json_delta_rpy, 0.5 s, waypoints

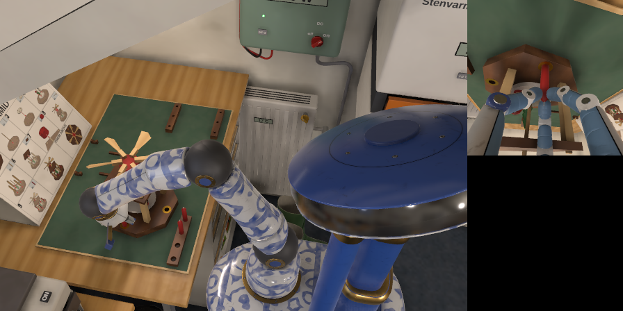R 503 -73 903, 9 -45 -89, 95 -24 21, 8, tips 0 -13 146, 10 6 146, -11 6 146. Base. Camera 50 605 2062, 12 -63 -77, -98 -19 0

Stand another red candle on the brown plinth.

{"arm": {"position": {"x": 0.9, "y": -1.8, "z": -11.8}, "rotation": {"roll": 1.1, "pitch": 1.0, "yaw": 0.0}, "grip": 0.00, "thumb": {"thumb_x": 0.0, "thumb_y": 3.1, "thumb_z": -1.1}, "index": {"index_x": -3.3, "index_y": -1.8, "index_z": -1.7}, "middle": {"middle_x": 4.5, "middle_y": -3.5, "middle_z": -2.2}}, "base": {"forward": 0.0, "left": 0.1, "turn_left": 0.0}}
